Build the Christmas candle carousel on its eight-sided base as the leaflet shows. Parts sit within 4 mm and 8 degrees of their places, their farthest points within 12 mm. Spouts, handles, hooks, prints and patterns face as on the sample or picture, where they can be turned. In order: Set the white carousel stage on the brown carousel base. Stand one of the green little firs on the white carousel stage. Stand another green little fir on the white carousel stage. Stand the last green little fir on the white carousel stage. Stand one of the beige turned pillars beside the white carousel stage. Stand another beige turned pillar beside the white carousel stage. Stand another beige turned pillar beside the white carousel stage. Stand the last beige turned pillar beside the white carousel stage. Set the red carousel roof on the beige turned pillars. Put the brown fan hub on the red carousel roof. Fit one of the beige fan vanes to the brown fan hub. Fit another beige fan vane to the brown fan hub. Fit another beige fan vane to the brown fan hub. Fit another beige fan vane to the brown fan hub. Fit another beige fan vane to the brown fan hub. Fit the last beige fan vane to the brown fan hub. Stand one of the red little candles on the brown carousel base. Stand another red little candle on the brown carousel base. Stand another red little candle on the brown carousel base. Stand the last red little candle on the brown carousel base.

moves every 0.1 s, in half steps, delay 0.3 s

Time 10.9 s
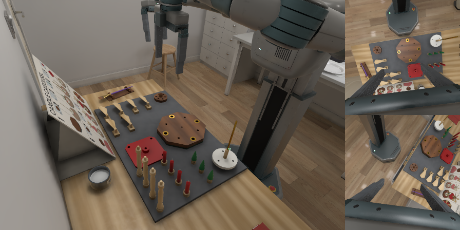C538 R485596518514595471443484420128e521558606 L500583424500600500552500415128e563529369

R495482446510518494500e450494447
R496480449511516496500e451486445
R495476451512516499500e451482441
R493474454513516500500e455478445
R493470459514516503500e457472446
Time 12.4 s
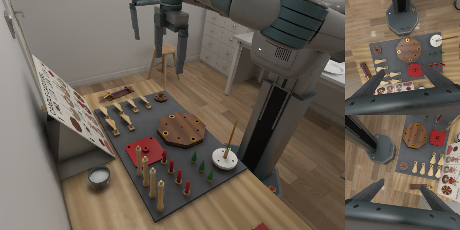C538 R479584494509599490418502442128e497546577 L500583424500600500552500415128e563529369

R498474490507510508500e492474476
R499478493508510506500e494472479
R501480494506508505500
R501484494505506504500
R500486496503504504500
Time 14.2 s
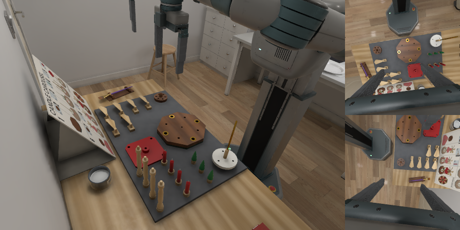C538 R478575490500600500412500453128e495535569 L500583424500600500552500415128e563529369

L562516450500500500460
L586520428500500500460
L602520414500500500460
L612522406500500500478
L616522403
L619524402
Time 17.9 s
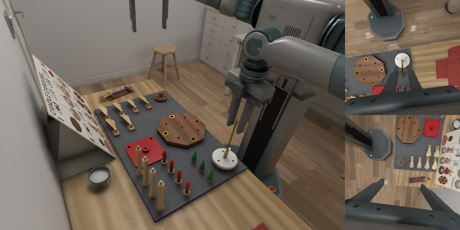C538 R478575490500600500412500453128e495535569 L554613377500600500553500415030e617551321

hold
L503498499
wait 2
L503498499500500500470
hold
L502498501
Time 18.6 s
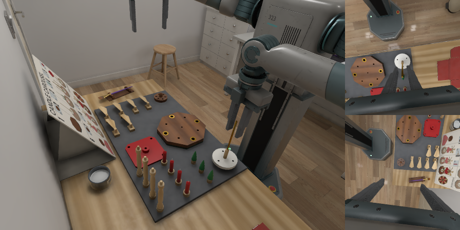C538 R478575490500600500412500453128e495535569 L555617377500600500553500415030e618553321

hold
L502496501
L502484501
L502468501
L502456501
L498450504e495470502
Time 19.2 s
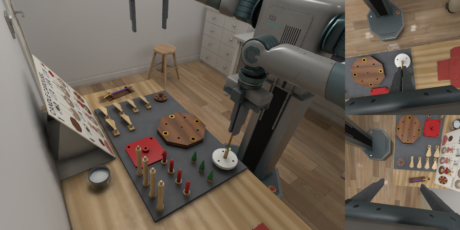C538 R478575490500600500412500453128e495535569 L555617377500600500553500415005e618553321

L489450514e478468509
L474454532e456470518
L450464558e424474532
L429472579
L414480596
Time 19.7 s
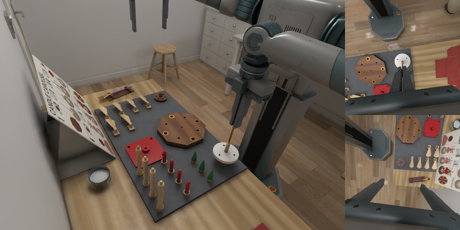C538 R478575490500600500412500453128e495534569 L554610378500600500553500415005e617548321

L408484602
L407490606
L407496606
L409502605e389498591
L414508600e401498590
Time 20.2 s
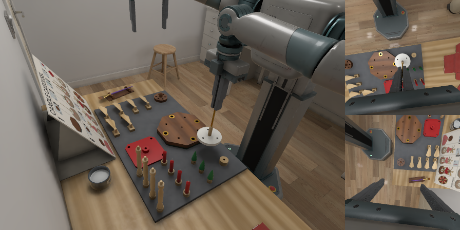C538 R478575490500600500412500453128e495535569 L538604394501600500553499415005e597544331

L426514584
L444520566
L467526540
L486526520
L497520505
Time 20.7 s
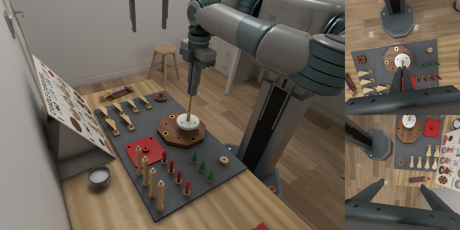C538 R478575490500600500412500453128e495535569 L521605414501600500553499415005e576543348

hold
hold
hold
hold
hold
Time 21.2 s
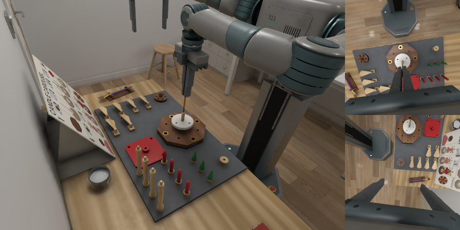C538 R478575490500600500412500453128e495535569 L517610418500600500553500415005e572546352

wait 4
L503502499
L504508500
L504512500
L504514500
L503516499
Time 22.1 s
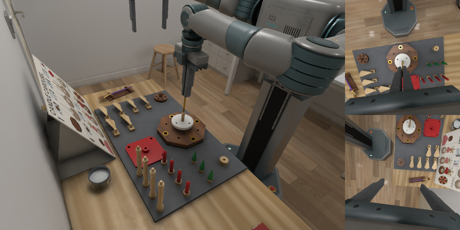C538 R478575490500600500412500453128e495535569 L517610418500600500553500415005e572546352

L503516499
L503516499
L503514499
hold
hold
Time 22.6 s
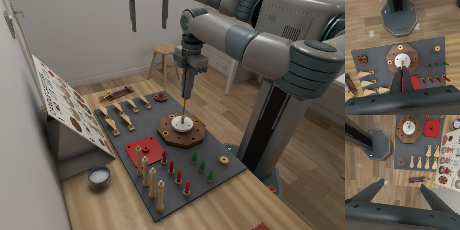C538 R478575490500600500412500453128e495535569 L517613418500600500553500415005e571548352

hold
hold
L503500499499500502525
hold
hold
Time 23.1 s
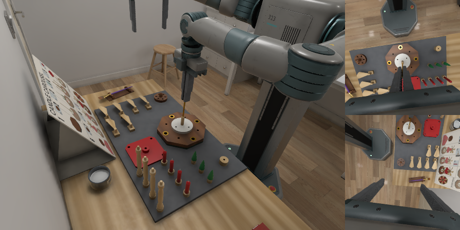C538 R478575490500600500412500453128e495535569 L517615418500600500553500415005e571549352

hold
L504488500
L504472500
L504450500
L503430499
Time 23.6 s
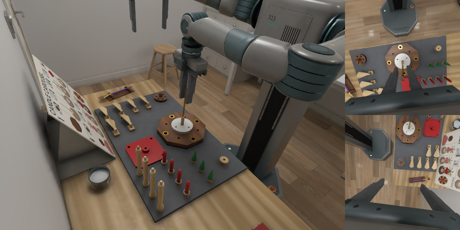C538 R478575490500600500412500453128e495535569 L517615418499600499553500415030e571549352

L503422495
L506426487
L508440470504500497500
L513462451504500495500
L513486426506500492500
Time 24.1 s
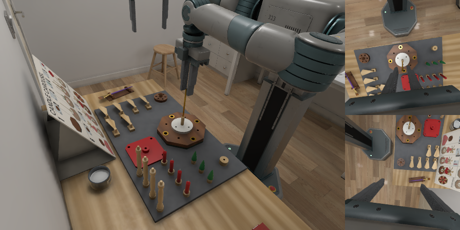C538 R478575490500600500412500453128e495535569 L517605418499600499553500415030e572544352

L519516407508500488500
L518544393510500485500
L519568392511500483500
L516586394511500481500
L514598402511500481500
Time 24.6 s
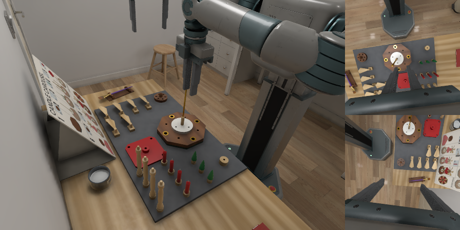C538 R478575490500600500412500453128e495535569 L519600408503600502553501415030e577541347

L513604409511500483500
L512604415508500484500
L512602424506500487500e516554490
L511596432504500491500
L509584449
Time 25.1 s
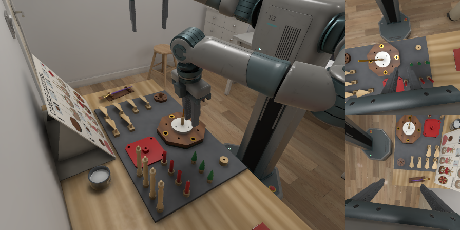C538 R478575490500600500412500453128e495535569 L521616387515598511553501415030e585554339

L510568469
L510546485
hold
hold
hold
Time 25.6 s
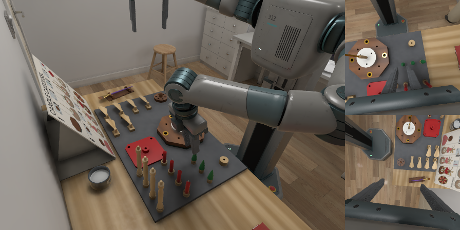C538 R478575490500600500412500453128e495535569 L523636375522597514553500415030e589564337

hold
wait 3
L505514503500500500503
L511530505
L514548509
L515556510
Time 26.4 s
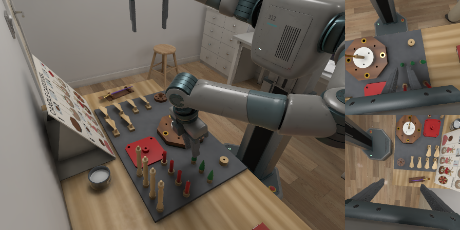C538 R478575490500600500412500453128e495535569 L524638374521597514553500415030e589565336

L515556510
L514550507
L512534503
hold
hold
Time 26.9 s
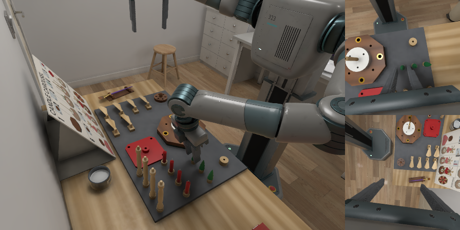C538 R478575490500600500412500453128e495535569 L526648376522597514553500415033e590570337

hold
hold
L503498499500500500467
hold
hold
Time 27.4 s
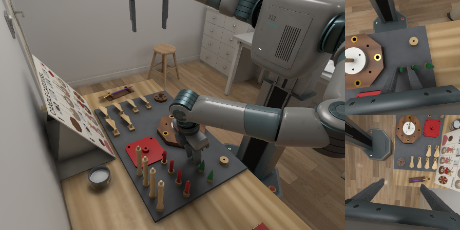C538 R478575490500600500412500453128e495535569 L527651376522597514553500415033e591573336

L502498501
L502496501
L502484501
L502468501
L500456504500498500500
L497450514500494500500
L491448533500486500500
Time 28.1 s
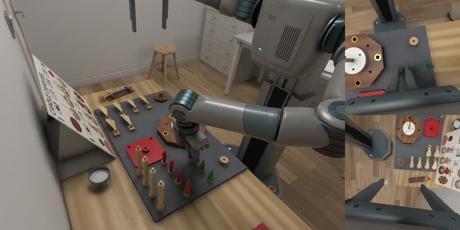C538 R478575490500600500412500453128e495535569 L527651377522597514553500415017e591572337

L482446551500478500500
L472450575500468500500
L465454596500460500500
L457464612502454501500
L451474619502452501500
